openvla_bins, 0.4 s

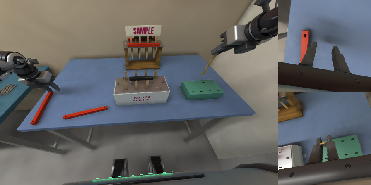R 326 -174 388, -4 1 100, 100 -5 4, 11. L -488 -18 529, -2 50 86, 99 -10 9, 36. Base. Head -4 50. Camera 444, 0 -64 -76

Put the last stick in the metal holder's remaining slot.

56 145 113 128 128 128 0 128 128 128 128 128 128 83 128 128 128 128 128
